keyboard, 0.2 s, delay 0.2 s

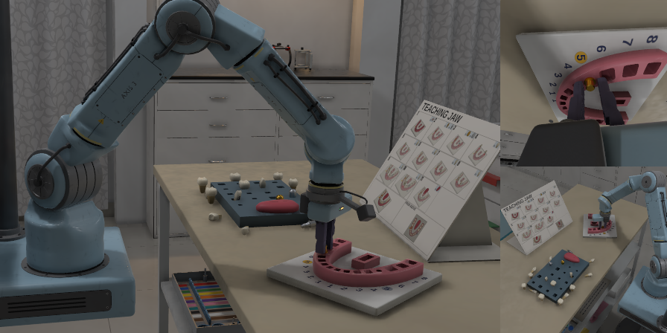R 147 436 1250, -1 100 0, 53 0 85, 20. Base. Camera 494, 1 23 97, 100 -3 0

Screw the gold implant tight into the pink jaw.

-
